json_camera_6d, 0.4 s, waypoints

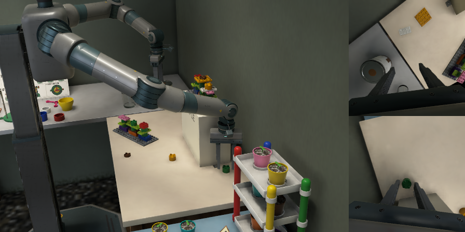R 216 208 1672, 5 91 42, -99 -1 13, 48. L -86 -188 2224, 5 91 41, -22 41 -89, 80. Base. Camera 911, -5 -91 -41
{"right": {"position": [0.216, 0.208, 1.672], "rotation": [-0.123, 0.422, -0.898, -0.991, -0.011, 0.131], "gripper": 0.048}, "left": {"position": [-0.086, -0.188, 2.224], "rotation": [0.975, 0.048, -0.218, -0.219, 0.410, -0.885], "gripper": 0.080}, "base": [0.000, 0.000, 0.000]}

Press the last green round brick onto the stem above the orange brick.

{"right": {"position": [0.217, 0.220, 1.676], "rotation": [-0.126, 0.409, -0.904, -0.991, -0.004, 0.137], "gripper": 0.000}, "left": {"position": [-0.086, -0.188, 2.223], "rotation": [0.975, 0.048, -0.219, -0.219, 0.410, -0.886], "gripper": 0.080}, "base": [0.000, 0.000, 0.000]}
